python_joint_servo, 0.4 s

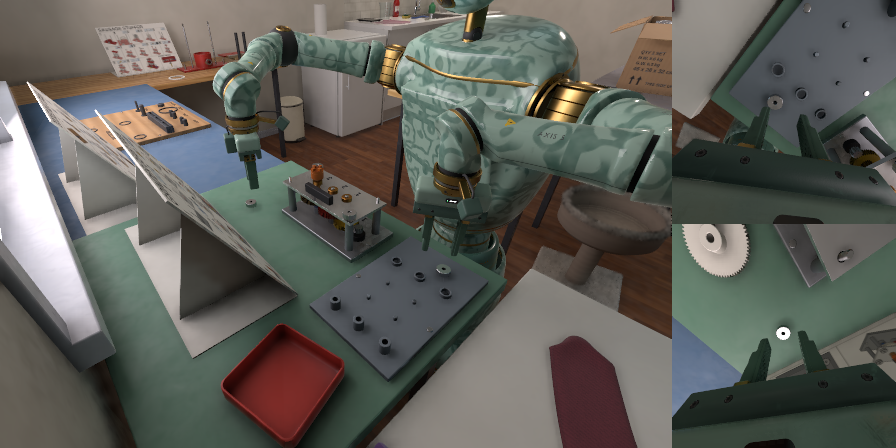R joints 120 36 -106 90 -110 99 34, 586 -193 77, 1 0 -100, 22 98 0, 39. L joints 121 59 -101 137 129 -104 -29, 395 223 77, 1 0 -100, 66 -75 0, 39. Torso joints 184. Base. Camera 791 510 461, -43 -68 -59, -84 53 -1
right.servo_j([2.088, 0.625, -1.842, 1.567, -1.914, 1.721, 0.597])
right.gripper.move(0.039)
left.servo_j([2.118, 1.030, -1.765, 2.388, 2.252, -1.812, -0.511])
left.gripper.move(0.039)
torso.move(0.184)
base.move(0.000, 0.000, 0.000)

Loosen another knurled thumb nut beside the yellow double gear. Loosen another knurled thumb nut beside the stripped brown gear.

right.servo_j([2.151, 0.664, -1.717, 1.775, -1.944, 1.887, 1.573])
left.servo_j([2.074, 0.778, -1.569, 2.170, 2.433, -1.971, -1.329])
torso.move(0.185)
